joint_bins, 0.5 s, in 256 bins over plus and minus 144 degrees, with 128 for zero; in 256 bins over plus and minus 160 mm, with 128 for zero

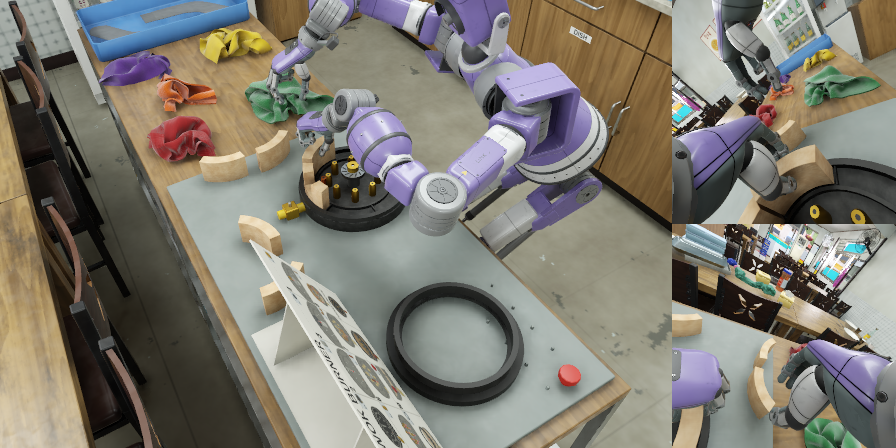R joints 140 43 -79 114 71 -93 76, 548 -114 195, 2 6 -100, 99 -12 1, 36, tips 15 21 124, 23 72 125, 6 71 125, -10 41 66. L joints 121 39 -75 117 69 -63 31, 516 -8 107, 9 -9 -99, -65 75 -13, 19, tips 15 -29 124, 24 -64 125, 7 -63 125, -11 -43 56. Torso joints 259. Base. Camera 679 1052 967, -13 -68 -73, -97 23 -4

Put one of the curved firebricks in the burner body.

128 128 128 128 128 128 128 95 128 128 128 128 128 128 128 128 128 128 128 128 127 128 128 128 127 129 128 11 128 128 128 128 128 128 128 128 128 128 128 128 128 128 128 128
